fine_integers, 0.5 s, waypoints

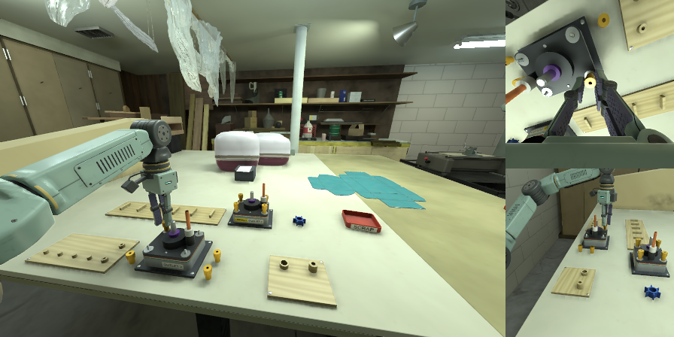R 742 42 92, 0 0 -100, 79 61 0, 17. Base. Camera 243 -34 371, 89 -36 -28, -37 -93 0
74239,4204,9152,-13893,-28141,-46,1745,0,0,0

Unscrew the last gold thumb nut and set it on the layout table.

74290,4069,9153,-14354,-27916,-53,3246,0,-6,-3
